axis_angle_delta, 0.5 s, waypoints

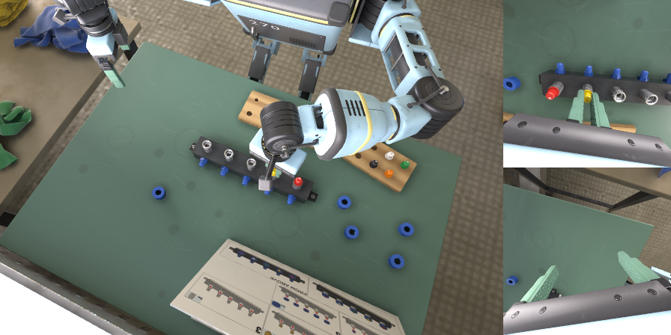R 420 -335 991, 0 0 -100, -93 -37 0, 110. L 551 114 931, 0 0 -100, -23 -97 0, 13. Base. Camera 819 156 1628, -34 -13 -93, -32 95 -1

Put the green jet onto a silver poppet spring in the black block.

right position: 0.0 0.0 0.0
left position: 0.0 0.0 0.1; gripper: 2.8
base: 0.0 0.0 0.0
